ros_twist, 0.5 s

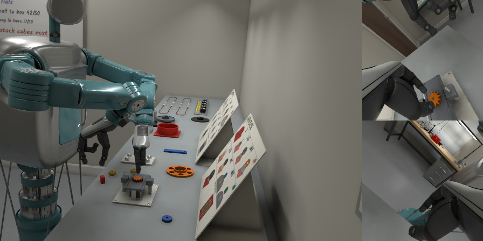R 330 -299 145, 0 0 -100, -100 -1 0, 21, tips 15 22 125, 15 71 126, 6 43 74. L 441 -186 91, 0 1 -100, -25 97 1, 10, tips 16 -30 123, 16 -66 124, 6 -43 71. Base. Camera 671 -1260 533, -9 97 -24, 99 11 7

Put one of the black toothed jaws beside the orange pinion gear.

right_twist: {linear: {x: 0.000, y: 0.000, z: 0.000}, angular: {x: 0.00, y: 0.00, z: 0.00}}
right_gripper: {position: 0.021}
right_thumb: {thumb_x: 0.000, thumb_y: 0.000, thumb_z: 0.000}
right_index: {index_x: 0.000, index_y: 0.000, index_z: 0.000}
right_middle: {middle_x: 0.000, middle_y: 0.000, middle_z: 0.000}
left_twist: {linear: {x: 0.010, y: 0.271, z: 0.057}, angular: {x: 0.00, y: 0.00, z: -0.19}}
left_gripper: {position: 0.024}
left_thumb: {thumb_x: 0.000, thumb_y: 0.000, thumb_z: 0.000}
left_index: {index_x: 0.000, index_y: 0.000, index_z: 0.000}
left_middle: {middle_x: 0.000, middle_y: 0.000, middle_z: -0.002}
cmd_vel: {linear: {x: 0.000, y: 0.000}, angular: {z: 0.000}}
